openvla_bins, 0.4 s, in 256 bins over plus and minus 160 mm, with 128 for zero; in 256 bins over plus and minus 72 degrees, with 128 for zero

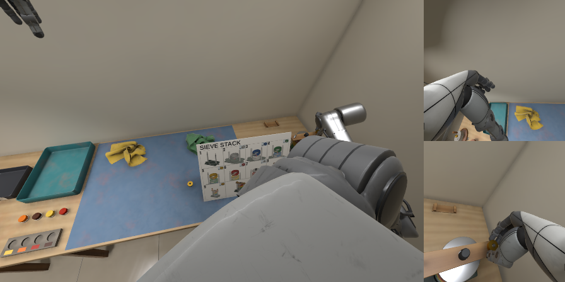R 545 -47 801, 0 63 78, 51 -67 54, 20, tips 16 33 134, 25 69 135, 7 70 135, -11 66 131. L -397 -266 354, 0 62 78, 69 57 -45, 104, tips 9 10 133, 25 -112 135, 6 -113 135, -11 -113 131. Base. Head -43 52. Camera 783, 0 -62 -78

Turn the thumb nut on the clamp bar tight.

128 128 128 128 177 189 14 127 124 130 128 129 129 128 128 128 128 128 128 127 128 128 128 128 128 255 128 128 128 128 128 128 128 128 128 128 128 128 128 128 128 128 128
